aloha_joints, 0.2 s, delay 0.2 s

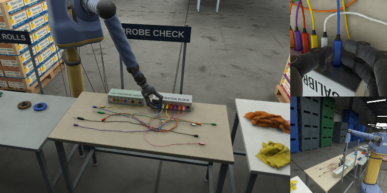R joints 25 105 -95 104 8 -18 -60, 319 -927 52, 43 -33 -84, -68 50 -54, 16, tips 0 -21 176, 15 17 178, -15 16 178. Torso joints 908. Base. Camera -409 -2311 1123, 35 77 -54, 91 -41 0
[0.433, 1.837, -1.662, 1.816, 0.133, -0.316, -1.042, 0.10, 0.000, -0.021, 0.176, 0.015, 0.017, 0.178, -0.015, 0.016, 0.178, 0.908, 0.000, 0.000, 0.000]

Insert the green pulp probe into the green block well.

[0.425, 1.879, -1.665, 1.845, 0.147, -0.297, -1.052, 0.11, 0.000, -0.020, 0.176, 0.015, 0.018, 0.178, -0.015, 0.018, 0.178, 0.908, 0.000, 0.000, -0.001]
